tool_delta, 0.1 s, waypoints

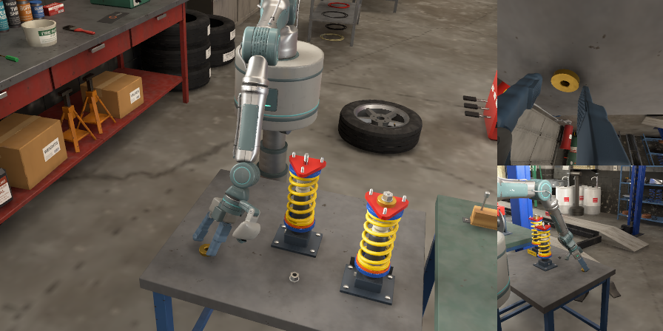R -82 947 1050, -38 85 -36, 63 -5 -78, 62. Base. Camera 972, 2 53 85, 100 -3 0

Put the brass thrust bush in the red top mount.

R502497506500500500476 B499500500
